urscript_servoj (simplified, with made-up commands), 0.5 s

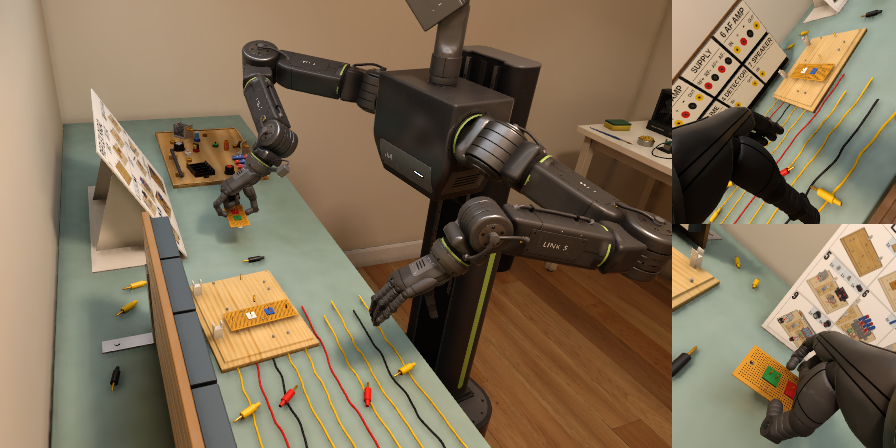R joints 101 47 -117 128 44 -73 105, 473 -146 62, 2 5 -100, 98 -18 1, 25, tips 14 15 90, 14 65 92, 5 38 53, -9 36 47, -18 35 42. L joints 129 109 -124 131 83 -63 1, 378 361 116, 0 0 -100, -91 42 0, 81, tips 13 10 103, 18 -89 104, 3 -90 105, -11 -90 102, -24 -88 86. Torso joints 645. Base. Camera 883 915 679, -47 -74 -48, -86 50 8
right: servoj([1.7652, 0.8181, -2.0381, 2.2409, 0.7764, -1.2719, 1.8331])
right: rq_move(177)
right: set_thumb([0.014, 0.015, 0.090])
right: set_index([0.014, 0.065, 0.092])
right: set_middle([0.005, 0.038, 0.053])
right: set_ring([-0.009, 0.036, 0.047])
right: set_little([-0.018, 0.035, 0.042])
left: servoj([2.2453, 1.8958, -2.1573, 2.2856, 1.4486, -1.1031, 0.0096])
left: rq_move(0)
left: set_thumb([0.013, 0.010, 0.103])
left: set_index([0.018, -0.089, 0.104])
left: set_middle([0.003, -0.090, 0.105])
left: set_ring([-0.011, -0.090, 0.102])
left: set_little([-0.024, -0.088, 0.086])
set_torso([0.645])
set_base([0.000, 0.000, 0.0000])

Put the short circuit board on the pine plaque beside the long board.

right: servoj([1.7610, 0.2495, -2.0031, 1.8109, 0.9344, -1.2103, 1.9107])
right: rq_move(225)
right: set_thumb([0.014, 0.021, 0.089])
right: set_index([0.014, 0.060, 0.090])
right: set_ring([-0.009, 0.036, 0.046])
right: set_little([-0.018, 0.035, 0.043])
left: servoj([2.2458, 1.8974, -2.1551, 2.2865, 1.4510, -1.1048, 0.0088])
set_base([0.000, 0.000, 0.0003])
